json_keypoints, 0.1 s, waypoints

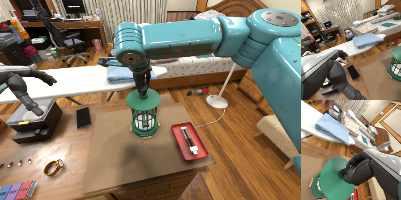R 530 -113 250, -1 1 -100, 82 -57 -1, 24, tips 14 27 124, 24 65 125, 6 66 125. L 511 181 302, 2 -39 -92, -100 -4 0, 96, tips 14 27 114, 21 -121 115, 4 -122 116. Base. Head -17 42. Camera 153 -25 536, 71 -22 -67, -30 -95 0
{"right": {"points": [531.3, -113.9, 370.2, 512.3, -100.7, 250.4, 548.2, -125.6, 250.0], "thumb": [14.4, 26.8, 124.1], "index": [24.4, 65.2, 125.4], "middle": [6.5, 65.8, 124.9]}, "left": {"points": [508.9, 228.4, 412.1, 453.3, 178.9, 301.6, 569.2, 183.8, 301.9], "thumb": [14.5, 27.1, 114.0], "index": [20.8, -121.3, 114.7], "middle": [4.0, -121.8, 115.7]}, "base": [0.0, 0.0, 0.000], "head": [-0.304, 0.729]}

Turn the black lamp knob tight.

{"right": {"points": [530.5, -113.0, 369.2, 526.4, -98.7, 249.1, 533.5, -127.9, 249.2], "thumb": [18.3, 41.9, 120.1], "index": [22.9, 57.2, 123.4], "middle": [6.2, 58.6, 122.1]}, "left": {"points": [509.2, 228.4, 411.9, 453.8, 178.8, 301.4, 569.3, 183.7, 301.7], "thumb": [14.1, 27.6, 113.9], "index": [20.7, -120.5, 114.6], "middle": [4.1, -121.8, 115.6]}, "base": [-0.2, -0.2, 0.001], "head": [-0.287, 0.728]}
